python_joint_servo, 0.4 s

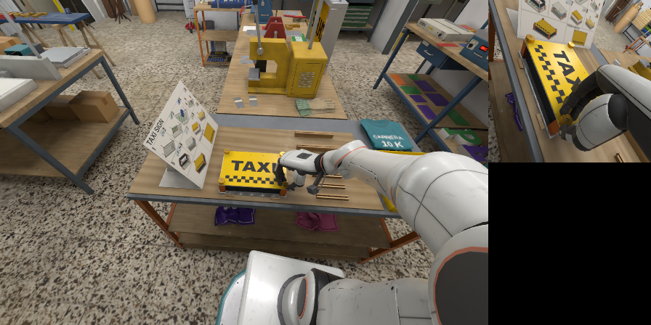R joints 7 -11 142 43 48 -109, 432 94 96, -1 6 -100, 65 76 3, 15, tips 18 46 176, 33 82 177, 8 83 177, -14 60 80, -31 59 73. Torso joints 507. Base. Head 11 51. Camera 14 172 708, 62 13 -78, 20 -98 0
arm.servo_j([0.120, -0.184, 2.477, 0.751, 0.839, -1.901])
arm.gripper.move(0.015)
arm.move_thumb(0.018, 0.046, 0.176)
arm.move_index(0.033, 0.082, 0.177)
arm.move_middle(0.008, 0.083, 0.177)
arm.move_ring(-0.014, 0.060, 0.080)
arm.move_little(-0.031, 0.059, 0.073)
torso.move(0.507)
base.move(0.000, 0.000, 0.000)
head.move(0.200, 0.887)

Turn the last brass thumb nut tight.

arm.servo_j([0.117, -0.183, 2.475, 0.749, 0.833, -1.896])
arm.gripper.move(0.012)
arm.move_index(0.033, 0.083, 0.178)
arm.move_ring(-0.014, 0.060, 0.081)
arm.move_little(-0.032, 0.059, 0.073)
